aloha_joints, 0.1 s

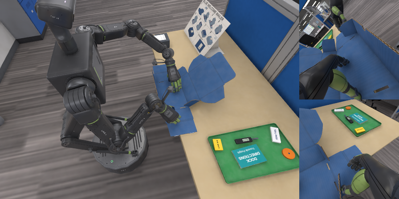R joints 8 13 -13 124 4 -100 83, 439 -169 843, 21 52 -83, 58 -75 -32, 59, tips 13 10 124, 21 84 125, 4 84 125, -12 85 122, -26 84 111. L joints 73 33 -98 79 110 -41 -58, 505 71 795, 7 -2 -100, -5 100 -2, 96, tips 17 9 124, 21 -102 125, 5 -102 125, -13 -104 122, -28 -101 104. Torso joints 414. Base. Camera 271 -638 1664, 5 58 -81, 98 -19 -7
[1.273, 0.573, -1.706, 1.370, 1.916, -0.723, -1.007, 1.00, 0.017, 0.009, 0.124, 0.021, -0.102, 0.125, 0.005, -0.102, 0.125, -0.013, -0.104, 0.122, -0.028, -0.101, 0.104, 0.138, 0.220, -0.225, 2.169, 0.072, -1.743, 1.451, 0.62, 0.013, 0.010, 0.124, 0.021, 0.084, 0.125, 0.004, 0.084, 0.125, -0.012, 0.085, 0.122, -0.026, 0.084, 0.111, 0.414, 0.000, 0.000, 0.000]

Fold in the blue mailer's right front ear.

[1.253, 0.563, -1.711, 1.343, 1.915, -0.723, -1.026, 1.00, 0.015, 0.008, 0.124, 0.021, -0.102, 0.126, 0.004, -0.102, 0.126, -0.013, -0.104, 0.122, -0.028, -0.103, 0.104, 0.283, 0.212, -0.390, 2.077, 0.101, -1.877, 1.601, 0.63, 0.015, 0.010, 0.125, 0.021, 0.084, 0.125, 0.004, 0.084, 0.125, -0.012, 0.085, 0.122, -0.027, 0.087, 0.110, 0.413, 0.000, 0.000, 0.000]
